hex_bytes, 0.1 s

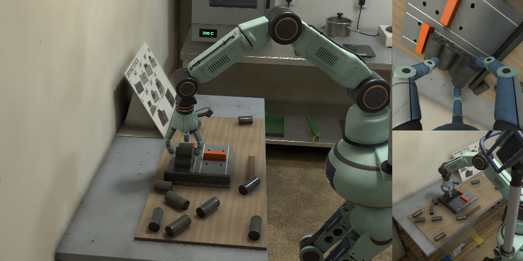R -22 876 1640, 1 99 16, -10 16 -98, 79, tips 0 -47 147, 41 24 147, -41 24 147. Base. Camera 993, 1 44 90, 100 -2 0

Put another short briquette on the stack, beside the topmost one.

8047DF78980080080071E800800800800800800800800800800800800
